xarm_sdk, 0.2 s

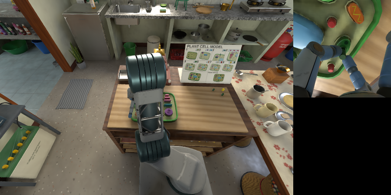R 472 229 80, 2 6 -100, 30 95 6, 8, tips 0 -14 158, 116 0 145, 0 14 158, -116 0 145. Base. Camera 14 163 742, 60 0 -80, 0 -100 0
arm.set_servo_cartesian([472.4, 229.4, 80.0, 176.3, 0.3, 162.7])
arm.set_gripper_position(44)
arm.move_thumb(0.0, -13.8, 157.7)
arm.move_index(116.4, 0.0, 144.8)
arm.move_middle(0.0, 13.6, 158.0)
arm.move_ring(-116.4, 0.0, 144.8)
base.move(0.0, 0.0, 0.0)

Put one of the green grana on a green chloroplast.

arm.set_servo_cartesian([472.4, 229.6, 74.9, 176.3, 0.3, 162.7])
arm.set_gripper_position(0)
arm.move_thumb(0.0, -9.6, 155.9)
arm.move_index(116.8, 0.0, 144.6)
arm.move_middle(0.0, 6.9, 155.0)
arm.move_ring(-116.8, 0.0, 144.6)
